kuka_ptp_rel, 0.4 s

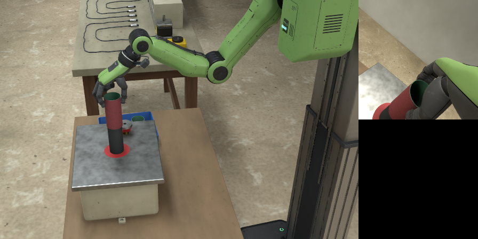R joints 34 1 88 -84 0, 648 -164 392, 1 -1 -100, 100 -1 1, 49, tips 15 14 125, 24 79 125, 6 78 125, -10 43 56. Torso joints 863. Base. Camera 776 1158 1170, -22 -81 -55, -97 26 0

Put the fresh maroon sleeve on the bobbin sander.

PTP_REL {A1 -1.82, A2 0.08, A3 -2.42, A4 4.24, A5 -0.36}
GRIP(33.5)
SET_thumb({thumb_x 0.0, thumb_y 0.9, thumb_z 0.0})
